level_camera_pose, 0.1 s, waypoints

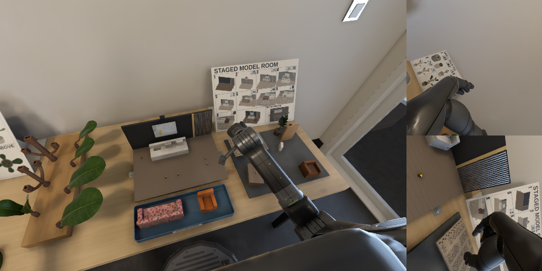R 163 603 469, 48 84 27, -50 1 86, 22, tips 15 22 124, 15 73 125, 6 44 74, -10 40 66, -21 39 60. L -533 287 54, 35 -13 93, 94 4 -35, 96, tips 15 12 123, 21 -106 124, 4 -106 125, -13 -107 122, -28 -104 102. Base. Head -14 50. Camera 664, 0 77 64, 100 0 0
R541651367548584527450501586022t500500500i500500500m500500500r500500500l500500500 L367572264535487593594504465096t500500500i500500500m500500500r500500500l500500500 B500500500 E500500

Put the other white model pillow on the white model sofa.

R551651367552583518466501594022i500499500 L367572264535488593594504465096
